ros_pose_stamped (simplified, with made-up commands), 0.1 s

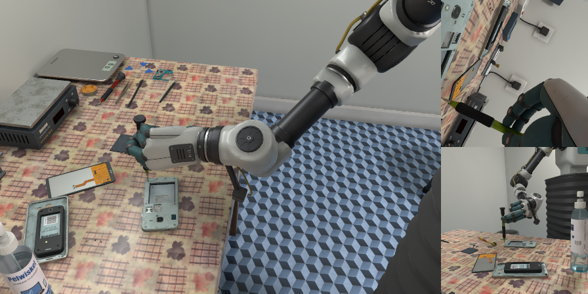R 298 -571 120, 4 -97 -22, 100 4 1, 4, tips 15 37 124, 24 56 125, 6 57 125, -10 37 58, -21 40 53. Camera 508 -36 577, -45 -62 -65, -82 58 1
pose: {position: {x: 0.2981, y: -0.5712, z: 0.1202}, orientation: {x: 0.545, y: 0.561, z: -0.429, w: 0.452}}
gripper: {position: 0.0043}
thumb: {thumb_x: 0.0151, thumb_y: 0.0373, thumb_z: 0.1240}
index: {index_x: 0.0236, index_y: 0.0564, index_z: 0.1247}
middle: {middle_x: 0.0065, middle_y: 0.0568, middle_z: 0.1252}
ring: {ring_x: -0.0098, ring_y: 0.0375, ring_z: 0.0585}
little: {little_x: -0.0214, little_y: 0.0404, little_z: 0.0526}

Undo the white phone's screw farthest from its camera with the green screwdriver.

pose: {position: {x: 0.2969, y: -0.5705, z: 0.1197}, orientation: {x: 0.451, y: 0.641, z: -0.356, w: 0.509}}
gripper: {position: 0.0000}
thumb: {thumb_x: 0.0181, thumb_y: 0.0643, thumb_z: 0.1120}
index: {index_x: 0.0213, index_y: 0.0439, index_z: 0.1201}
middle: {middle_x: 0.0052, middle_y: 0.0422, middle_z: 0.1174}
ring: {ring_x: -0.0099, ring_y: 0.0374, ring_z: 0.0583}
little: {little_x: -0.0211, little_y: 0.0405, little_z: 0.0526}
